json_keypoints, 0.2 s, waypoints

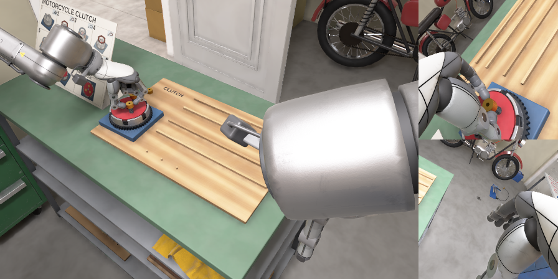R 535 -317 304, 0 0 -100, 100 0 0, 104, tips 9 -10 133, 25 112 135, 7 113 135, -11 113 131. L 569 302 84, 1 0 -100, -97 24 -1, 10, tips 17 -33 122, 18 -69 123, 7 -49 67, -11 -47 60. Camera 283 -391 659, 45 55 -71, 76 -65 -2
{"right": {"points": [535.0, -317.5, 423.9, 473.2, -317.4, 303.9, 596.9, -317.3, 303.9], "thumb": [8.8, -10.0, 133.1], "index": [24.9, 112.2, 134.9], "middle": [6.5, 112.7, 135.3], "ring": [-11.4, 113.1, 131.3]}, "left": {"points": [568.3, 302.4, 204.3, 554.4, 305.7, 84.2, 583.6, 298.6, 84.4], "thumb": [16.7, -32.6, 122.3], "index": [18.2, -68.9, 123.3], "middle": [7.1, -48.7, 67.3], "ring": [-10.7, -46.6, 60.2]}}

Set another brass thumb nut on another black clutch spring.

{"right": {"points": [535.7, -317.6, 424.4, 473.6, -317.7, 304.5, 597.3, -317.6, 304.3]}, "left": {"points": [568.6, 301.8, 204.2, 551.1, 306.5, 84.2, 586.0, 298.0, 84.2], "thumb": [15.9, -27.5, 122.3], "index": [17.4, -72.5, 123.3], "middle": [7.1, -47.7, 73.2], "ring": [-10.7, -43.6, 67.2]}}
